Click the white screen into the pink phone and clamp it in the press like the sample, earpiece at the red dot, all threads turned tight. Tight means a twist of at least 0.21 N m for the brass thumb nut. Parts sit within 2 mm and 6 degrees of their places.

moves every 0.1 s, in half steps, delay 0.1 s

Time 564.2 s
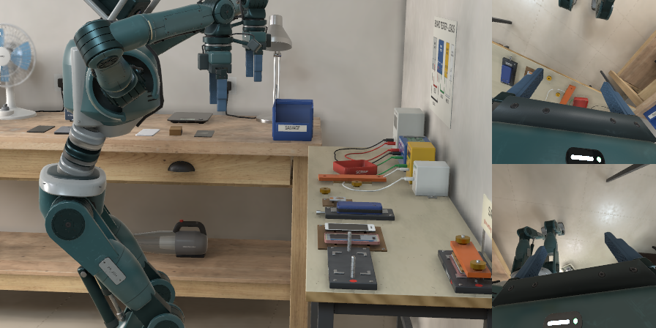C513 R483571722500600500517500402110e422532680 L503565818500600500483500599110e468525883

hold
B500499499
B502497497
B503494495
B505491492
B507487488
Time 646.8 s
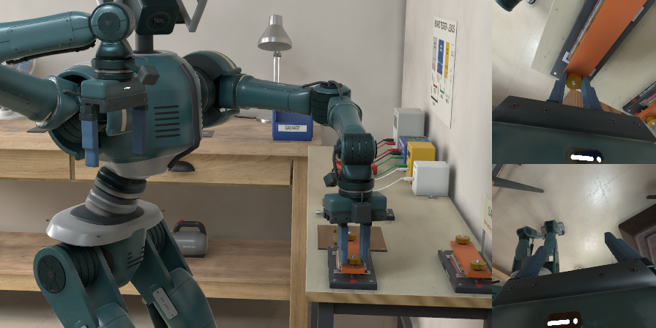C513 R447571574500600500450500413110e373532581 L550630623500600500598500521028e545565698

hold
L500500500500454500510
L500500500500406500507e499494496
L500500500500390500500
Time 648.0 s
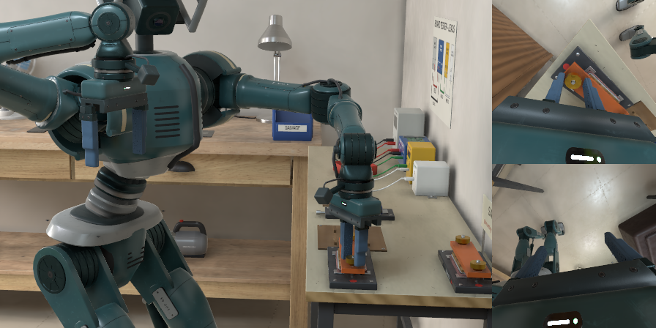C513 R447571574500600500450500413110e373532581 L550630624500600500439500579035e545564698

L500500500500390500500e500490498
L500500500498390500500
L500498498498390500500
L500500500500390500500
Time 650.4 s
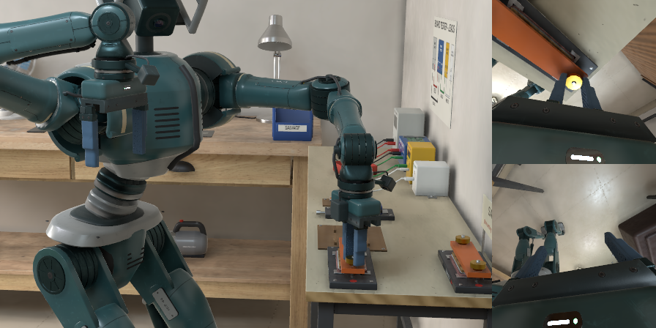C513 R447571574500600500450500413110e373533581 L550630623501600500518499402028e545562698

L498500502502610500500
L498500502502610502500
L498500502502610502500
L500500502500612500504
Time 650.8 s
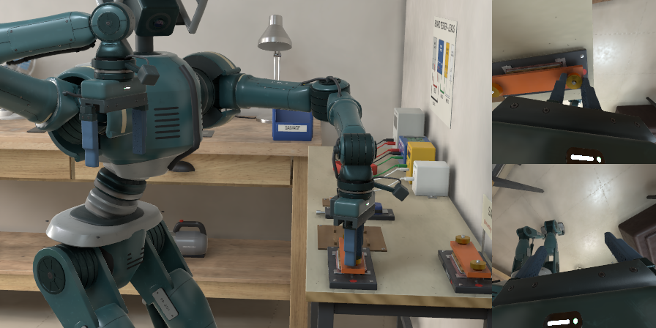C513 R447571574500600500450500413110e373533581 L550630623500600500439500421027e545563698

L500500502500610500500e502494502
L500500502500610500500
L500500502502612500500
L500500502502612500500
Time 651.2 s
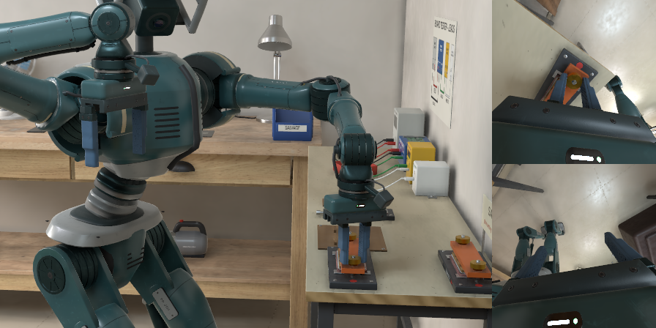C513 R447571574500600500450500413110e373533581 L550630623500600500400500493027e545562698

L500500502500610500500
L498500502500610500500
L498500502502610500500
L498500502502610500500
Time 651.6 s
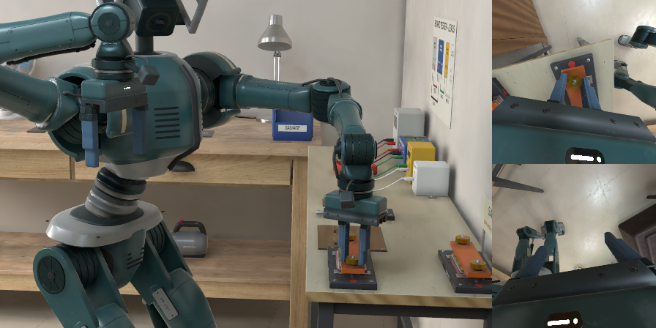C513 R447571574500600500450500413110e373533581 L550630623500600500428501569027e545563698

L498500502502610500500
L498500502502610500500
L498500502502612500500
L498500502502610502500
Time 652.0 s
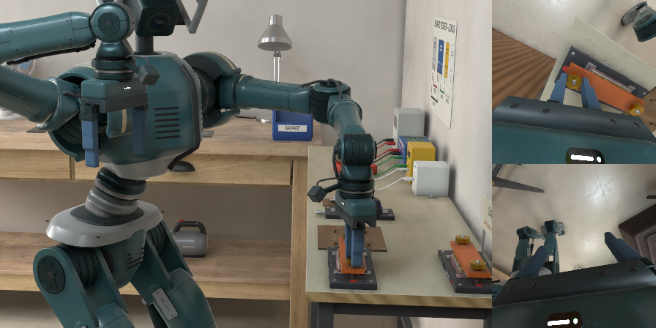C513 R447571574500600500450500413110e373533581 L550630623501600499492501600027e545564698

L498500502502610500500
L498500502502610500500
L498502502502612500500
L499502504502612500500
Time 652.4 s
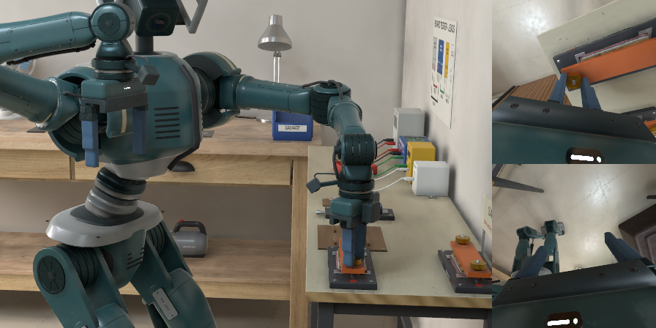C513 R447571574500600500450500413110e373533581 L550630623500600499576501565027e545565698

L499502504502604500500
L499502504502564500500
L499500504502522500500
hold
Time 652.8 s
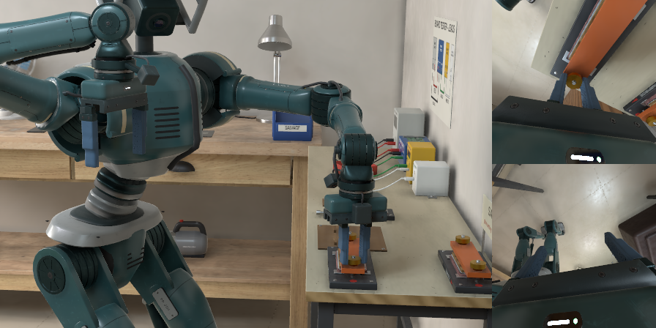C513 R447571574500600500450500413110e373533581 L550630623500600499598500520027e545565698

hold
L499500504502452500510
L499500504502406500509
L499500504502390500500e499492494
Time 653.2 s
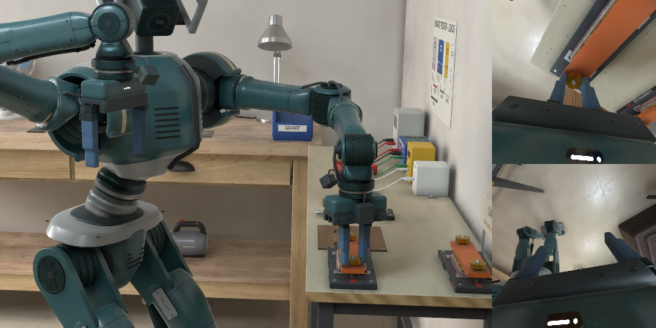C513 R447571574500600500450500413110e373533581 L550630623500600499590500543027e545565698

L499502504502388500500
L500500502500386500500
L500498498500388500500
L500500498500390500500
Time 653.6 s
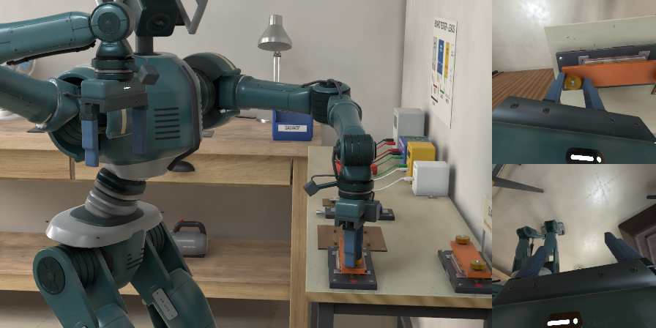C513 R447571574500600500450500413110e373533581 L550630624500600500528500596036e545564698

L500500500500390500500
L500500500498388500500
L500500500498390500500
L500500500500390500500
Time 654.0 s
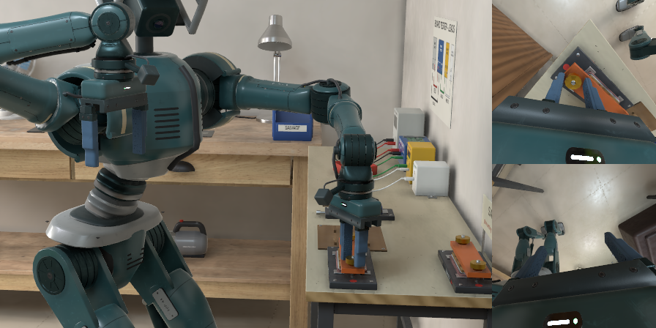C513 R447571574500600500450500413110e373533581 L549631623500600500439500580036e545564698

L500500500500390500500
L500500500500390500500
L502500500500390500500
L500500500500390498500
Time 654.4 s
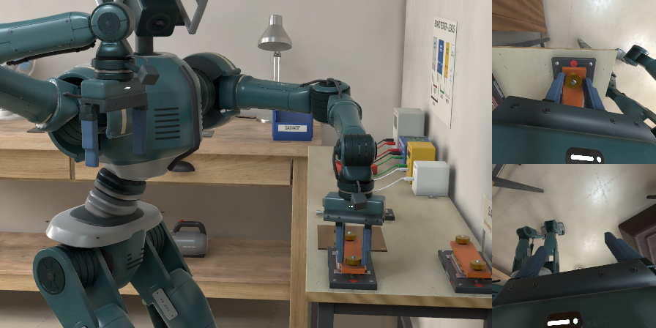C513 R447571574500600500450500413110e373533581 L550631623500600500400500508036e545564698

L500500500500390498500
L500500500498390500500
L500500500498390500500
L500500500500390500500
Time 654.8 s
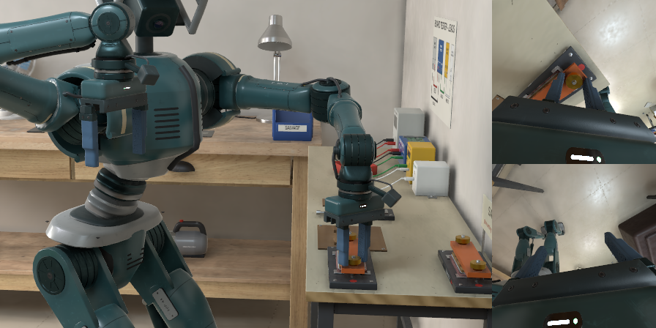C513 R447571574500600500450500413110e373533581 L550631623500600499427500432036e545563698

L500500500500388500500e498490498
L500500500500390500500
L500500500500390500500
L500502500500390500500
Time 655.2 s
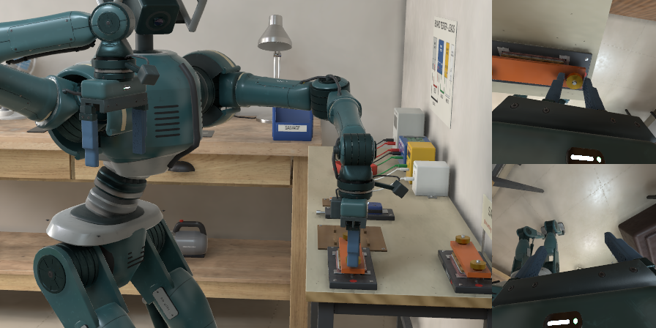C513 R447571574500600500450500413110e373532581 L550631623500600500502500400036e545562697

L500498500500390500500
L500498500500390500500
L500500500498390500500
L500500500498390500500
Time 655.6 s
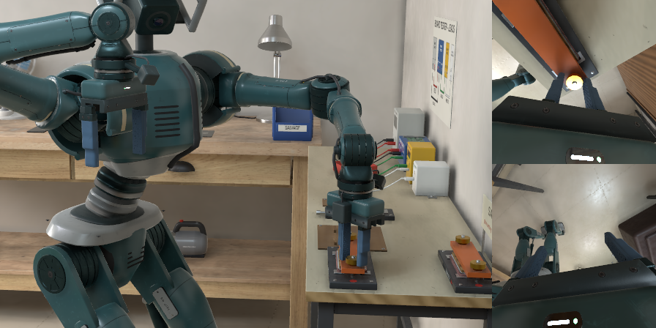C513 R447571574500600500450500413110e373532581 L550631623500600500576500435036e545561697

L500500500500406500485
L500500500502482500500
L500500500500566500500
L498500500500602500500
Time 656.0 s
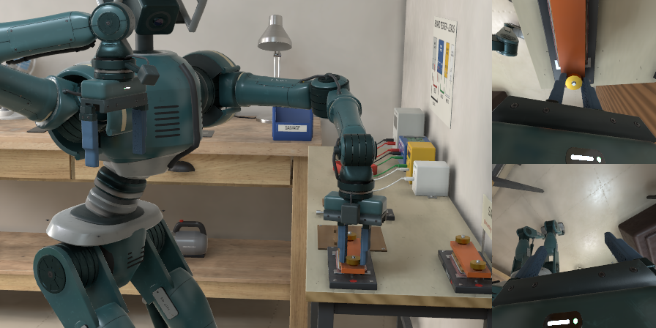C513 R447571574500600500450500413110e373532581 L550630623500600500590500456029e545561697

L498500500500610500500
L498500500502612500492
L498500500502612500500
L498500502502610500500
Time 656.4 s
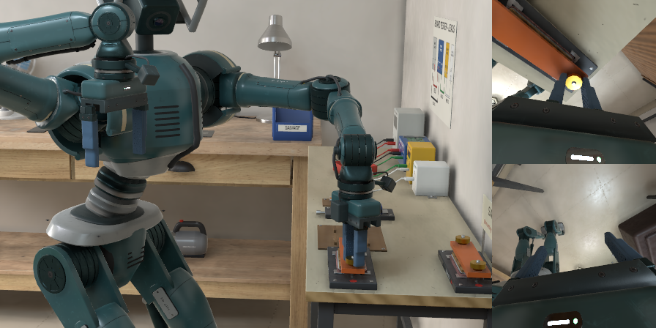C513 R447571574500600500450500413110e373532581 L550631623501600500518500402028e545562697

L496500503502610502500
L496500503502612502500
L496500503502612500500
L496500503502610500500
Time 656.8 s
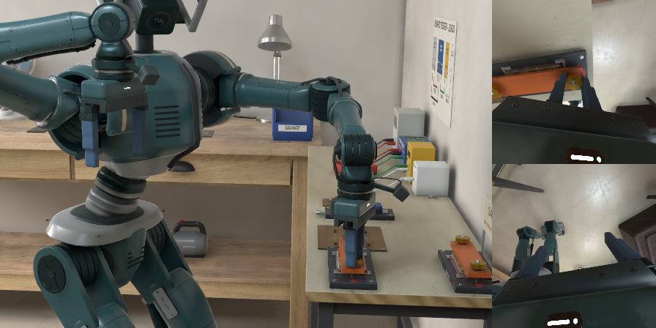C513 R447571574500600500450500413110e373532581 L550631623501600499438500421028e545563698

L499500504502610502500
L499500504502610502500
L499500504502610500500
L499500504502610500500
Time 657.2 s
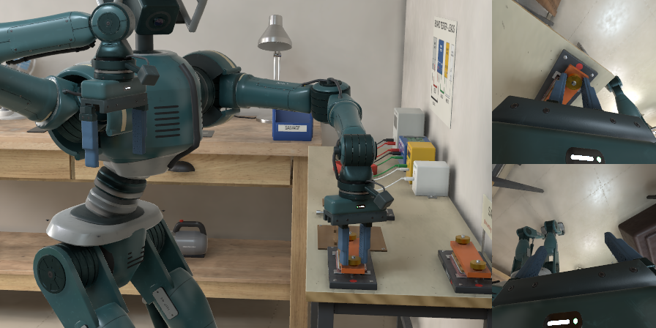C513 R447571574500600500450500413110e373532581 L550631623500600499400500493028e545564698

L499500504502610500500
L499500504502612500500
L501500504502610500500
L501500504502610500500
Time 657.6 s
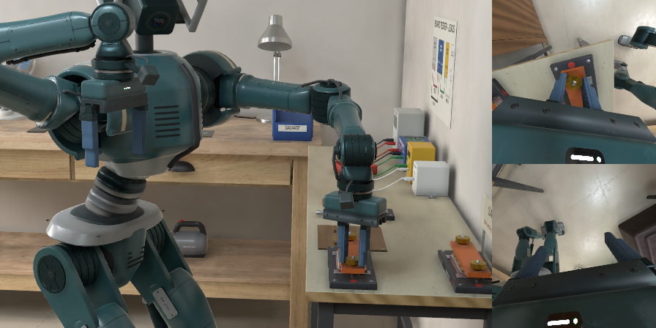C513 R447571574500600500450500413110e373532581 L550631623500600499421501561028e545564698

L501500504502612500500
L501500504502610500500
L501502504502610500500
L501502504502610500500
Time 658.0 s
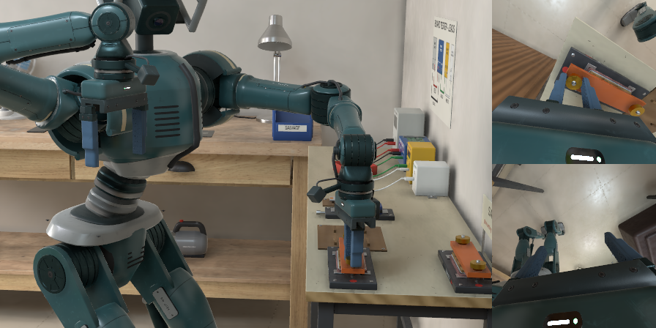C513 R447571574500600500450500413110e373532581 L549631623500600499493501600028e545565698

L500502502502610500500
L500502502502610500500
L500502502502610500500
L500502502502610498500
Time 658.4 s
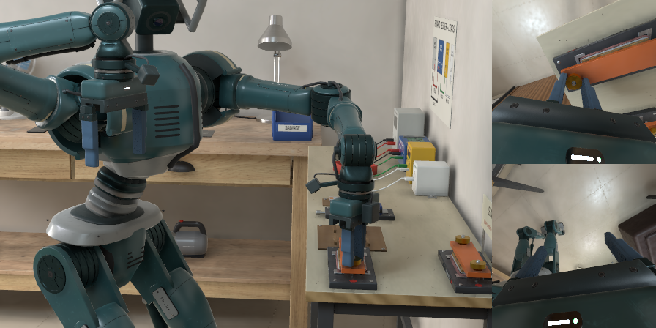C513 R447571574500600500450500413110e373532581 L549631623500600499569501572028e545565698

L500502502502602498500
L500500502502564500500
L500500500502524500500
hold
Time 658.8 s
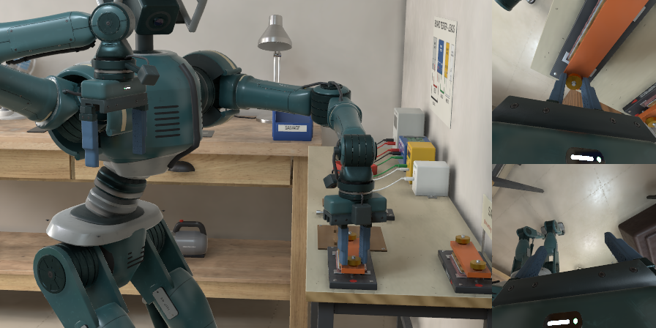C513 R447571574500600500450500413110e373532581 L550631623500600500598500521028e545565698

hold
L500500500500452500510e500494498
L500500500500406500507
L500500500500390500500
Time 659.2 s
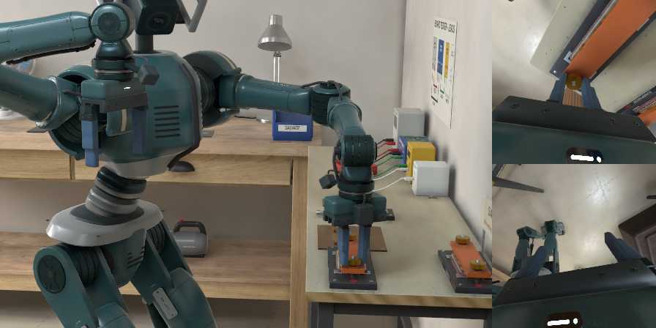C513 R447571574500600500450500413110e373532581 L550631623500600500585500553035e545565698

L500500500500390500500
L500500500500390498500
L500500500500390498500
L500500500498390500500
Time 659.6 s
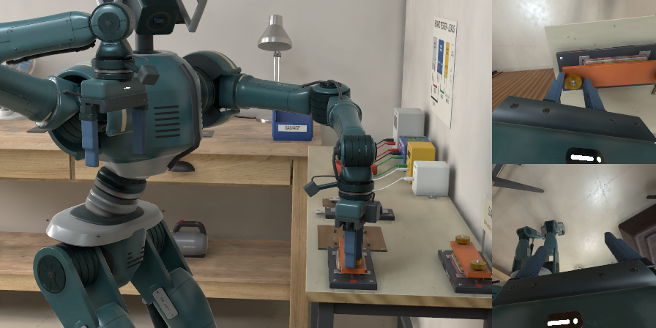C513 R447571574500600500450500413110e373532581 L550631623501600500528500596035e545565698

L500500500498392500500
L500500502500390500500
L500500500500390500500
L500500500498390500500
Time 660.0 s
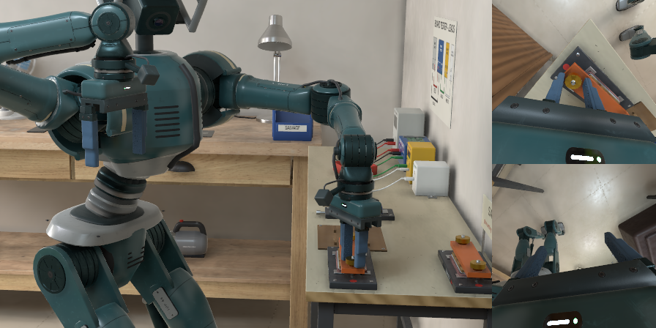C513 R447571574500600500450500413110e373532581 L550631623500600500439500580035e545564698

L500500500498390500500e502492498
L500500500500390500500
L500500498500390500500
L500500500500390500500
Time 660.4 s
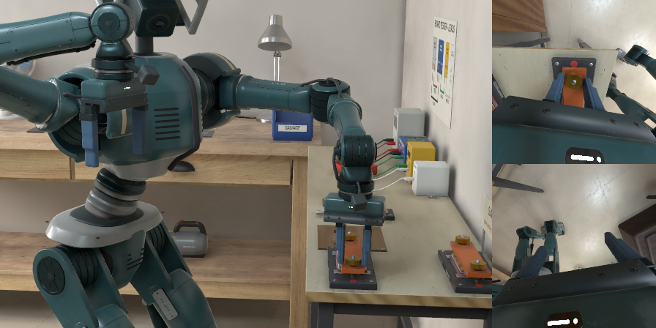C513 R447571574500600500450500413110e373533581 L550631623500600500400500508035e545563698

L500500500500390500500
L500500500500390500500
L500500500500390498500
L500500500500390498500
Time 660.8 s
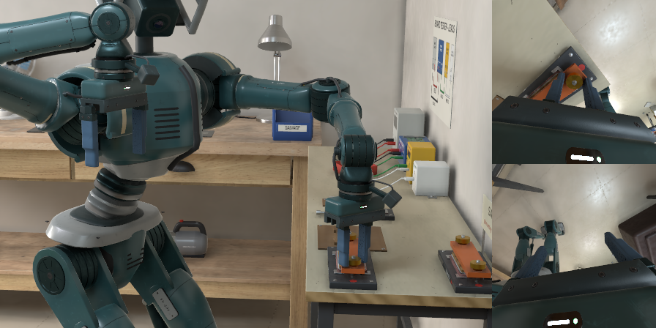C513 R447571574500600500450500413110e373533581 L550631623500600500427500431035e545563698

L500500500500406500483
L500500500500484500500
L500500500500566500500
L500500502500604500500
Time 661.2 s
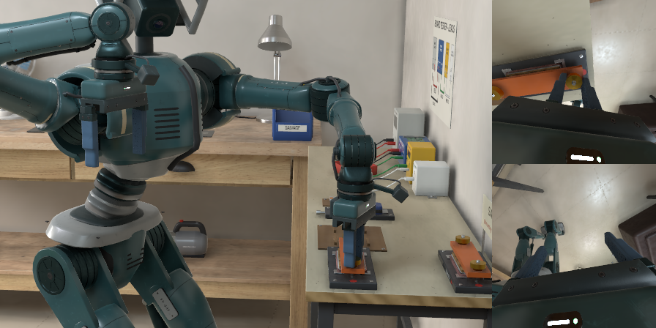C513 R447571574500600500450500413110e373533581 L550631623501600500446500416029e545562697

L500500502500610500500
L500500502502610500500
L500500502502610500500
L498500502502610500500
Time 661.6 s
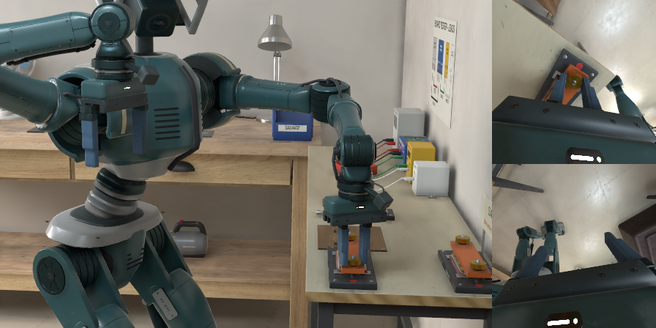C513 R447571574500600500450500413110e373533581 L550631623500600500402500483028e545563698

L498500502500610500500
L498500502502610500500
L498500502502612500500
L498500502502610500500
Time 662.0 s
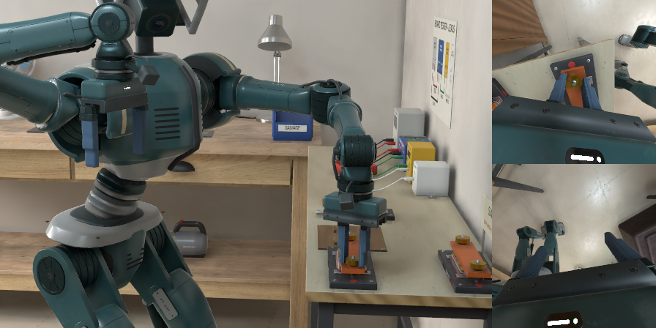C513 R447571574500600500450500413110e373533581 L550631623501600500421501562028e545564698

L498500502502610502500
L498500502502610502500e498496502
L498500502502612500500
L498500502502612500500
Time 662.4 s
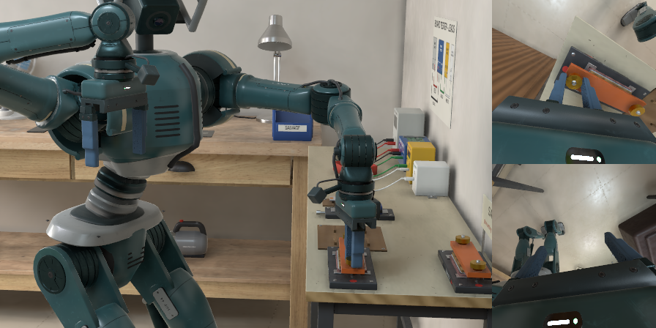C513 R447571574500600500450500413110e373532581 L550631623500600499492501600029e545564698

L498502502502612502500
L500500502502612502500
L500500502500604500500
L500500502500566500500
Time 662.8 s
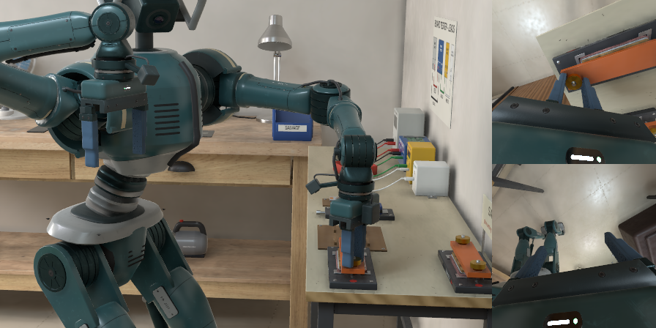C513 R447571574500600500450500413110e373532581 L550631623500600500574500567029e545565698

L500500502500524500500
hold
hold
L502500500502540500500
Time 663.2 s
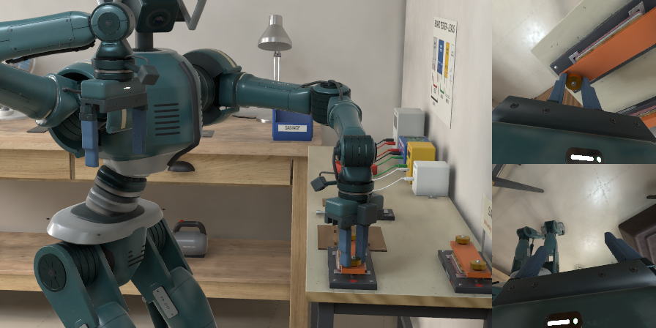C513 R447571574500600500450500413110e373532581 L549631623500600500581500559028e545565698

L500500500502572500500
L500500500500552500500
hold
L500500500500506500500
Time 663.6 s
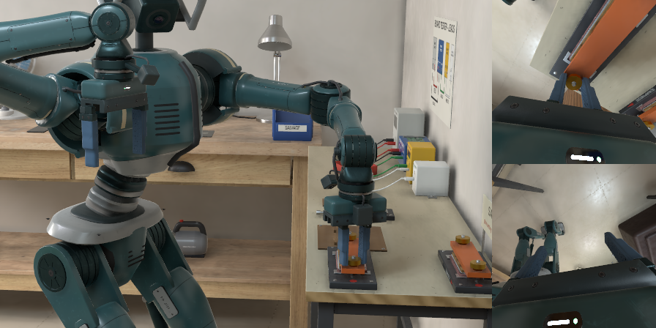C513 R447571574500600500450500413110e373532581 L550631623500600500596500529028e545565698

hold
hold
L500500500500502500514
hold
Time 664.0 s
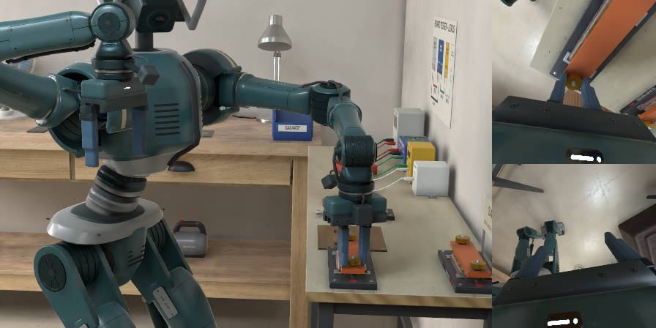C513 R447571574500600500450500413110e373532581 L550631623500600500596500528028e545565698

hold
hold
L500498500
L500482500
L500466502500496500500
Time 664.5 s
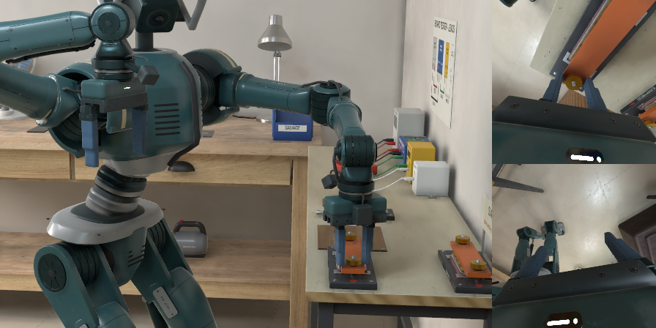C513 R447571574500600500450500413110e373532581 L550631623500600500596500527041e545565698

L501464510500468500500
L501474520500438500500
L502486528500422500500
L502496530500416500500
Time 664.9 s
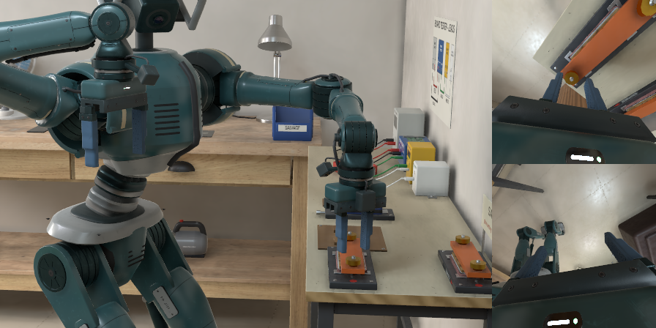C513 R447571574500600500450500413110e373532581 L550624626500600500587500549041e547561701

L502500530500414500500
L502500528500412500500
L502500530500412500500
L502500530500414500500
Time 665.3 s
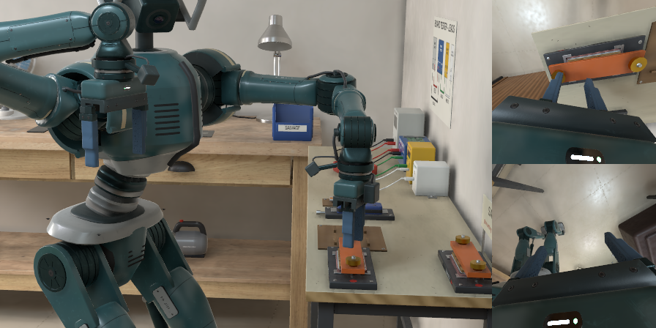C513 R447571574500600500450500413110e373532581 L550623632500600500539500592041e550560707

L502500530500414500500
L502500528500412500500
L502500528500412500500
L502500530500414500500e507488531
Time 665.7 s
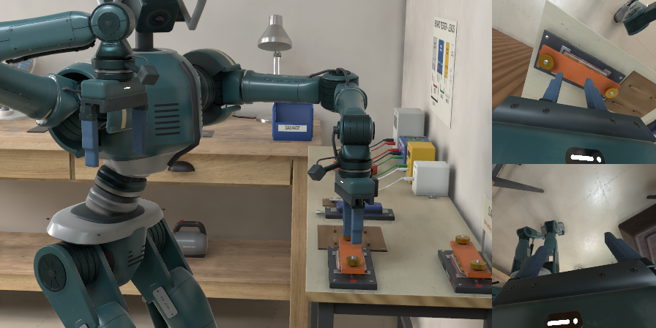C513 R447571574500600500450500413110e373532581 L551623639501600500466500594041e552559715

L502500530500414500500
L502498528500414500500
L502498528500412500500
L502500530500412500500
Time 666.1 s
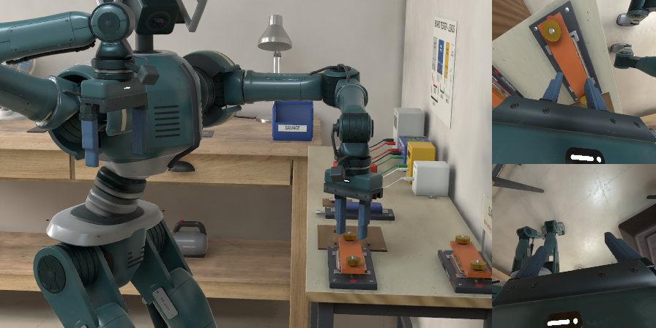C513 R447571574500600500450500413110e373532581 L552623646501600500416501554041e553558721

L502500530500414500500
L502500530500414500500
L502500530500412500500
L502500530500412500500
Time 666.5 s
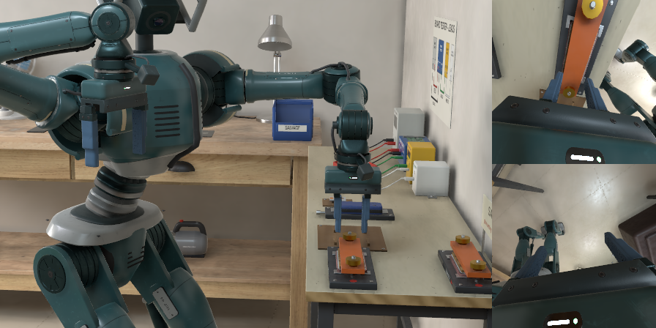C513 R447571574500600500450500413110e373532581 L552623653501600500400501491041e554557728

L502500528500414500500
L502502528500414500500
L502502530500412500500e500492530
L502506528500416500500
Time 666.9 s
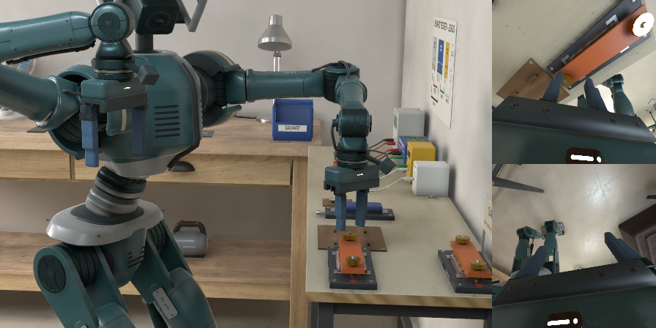C513 R447571574500600500450500413110e373532581 L553623658501600500421500438041e555557733

L503518520500438500500
L502532514500462502500
L501532506500482502500
L500526502
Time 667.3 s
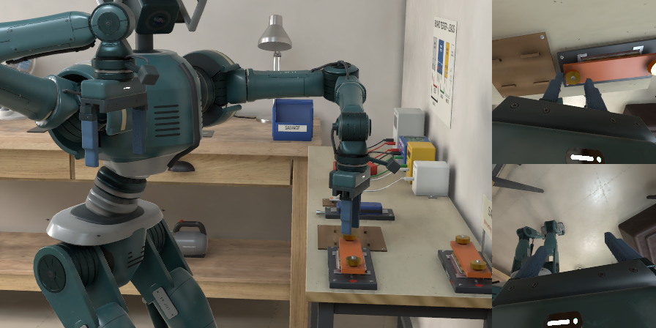C513 R447571574500600500450500413110e373532581 L553627663500600500459500409041e555558737

L498514500
hold
hold
L500500500
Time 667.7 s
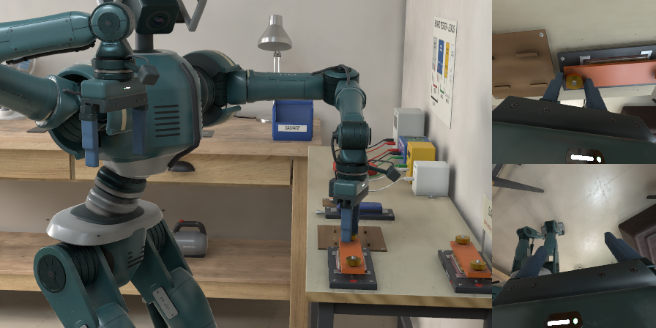C513 R447571574500600500450500413110e373532581 L553631663500600500461500408041e555560737

L500500500500500500477
hold
hold
hold
hold
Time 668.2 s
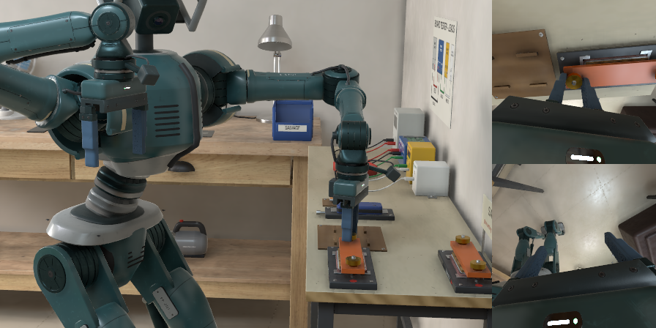C513 R447571574500600500450500413110e373532581 L553631663500600500461500408029e555560737

hold
L500500500500508500500
L502500500500546498500
L502500500500588498500
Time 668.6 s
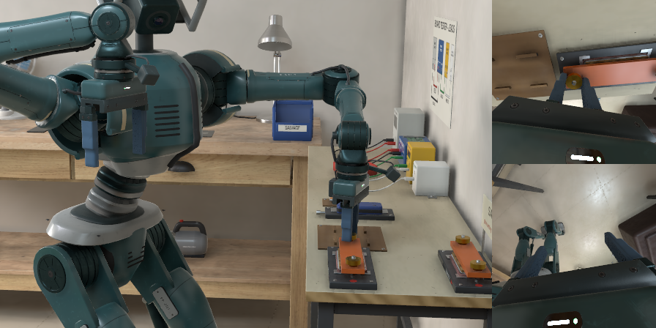C513 R447571574500600500450500413110e373532581 L553631663500600500455500411028e555560737

L500500500500608500500
L500500500500612500500e500494500
L500500500500610500500
L500500500500610500500
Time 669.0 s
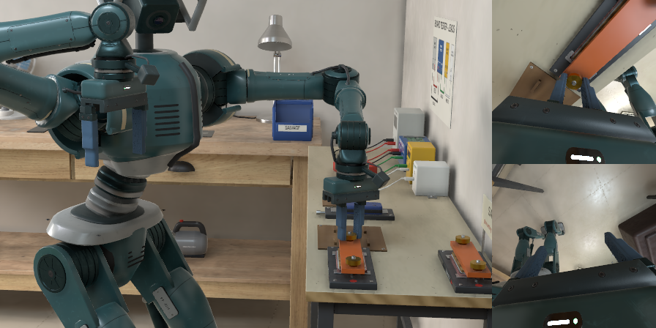C513 R447571574500600500450500413110e373532581 L553631663500600499402500480027e555559737

L500500500500612500500
L500500500500612500500
L500500500500610500500e500496500
L500500500500612500500
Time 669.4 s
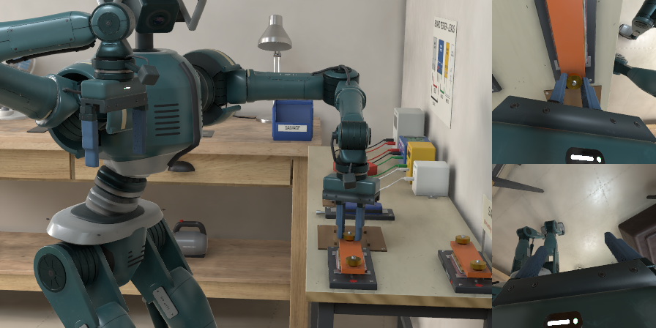C513 R447571574500600500450500413110e373532581 L553631663500600499419500558027e555560737

L500500500500614500500
L500500500500612500500
L500500500500612500500
L500500500500612500500e499496496
